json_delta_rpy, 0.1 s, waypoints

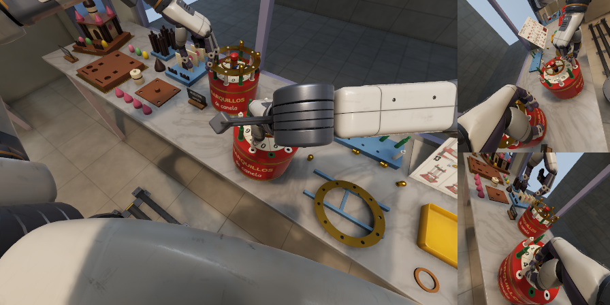R 401 26 200, 7 3 -100, 94 34 7, 2, tips 16 34 124, 16 57 125, 7 45 63, -10 43 56, -22 42 51. L 546 218 275, 0 1 -100, -26 96 1, 33, tips 15 -22 125, 24 -71 126, 6 -71 125, -10 -40 66, -21 -39 60. Camera 118 18 550, 53 14 -84, 26 -97 0

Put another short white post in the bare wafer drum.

{"right": {"position": {"x": 0.5, "y": -1.1, "z": -1.5}, "rotation": {"roll": 0.0, "pitch": 0.0, "yaw": -0.4}, "grip": 0.00, "thumb": {"thumb_x": 1.6, "thumb_y": 12.5, "thumb_z": -3.7}, "index": {"index_x": 1.7, "index_y": -11.0, "index_z": -3.9}, "middle": {"middle_x": -0.1, "middle_y": -1.1, "middle_z": 1.1}, "ring": {"ring_x": -0.1, "ring_y": 0.3, "ring_z": -0.1}, "little": {"little_x": 0.7, "little_y": -0.8, "little_z": 0.6}}, "left": {"position": {"x": 0.2, "y": -0.1, "z": 0.2}, "thumb": {"thumb_x": -0.1, "thumb_y": -0.1, "thumb_z": 0.0}, "index": {"index_x": 0.0, "index_y": 0.1, "index_z": 0.0}, "middle": {"middle_x": 0.0, "middle_y": 0.1, "middle_z": 0.0}, "ring": {"ring_x": 0.0, "ring_y": -0.1, "ring_z": -0.2}, "little": {"little_x": 0.4, "little_y": -0.5, "little_z": -0.4}}}
